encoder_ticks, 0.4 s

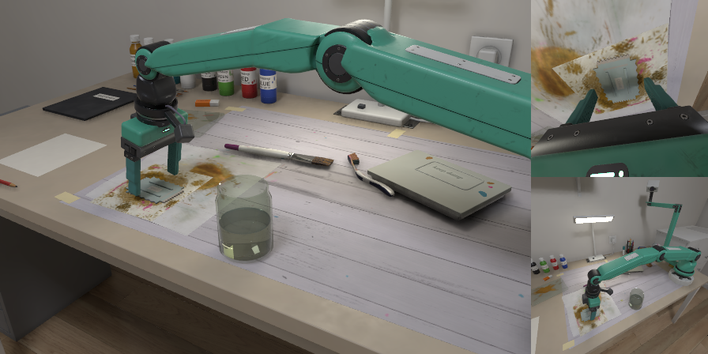R joints 3 73 30 65 0, 716 -34 29, 21 -1 -98, 5 100 0, 83. Camera 80 557 448, 50 -74 -45, -84 -54 -3
2079,2879,2388,2790,2046,83

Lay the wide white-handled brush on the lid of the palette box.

2146,2784,2483,2837,1921,83
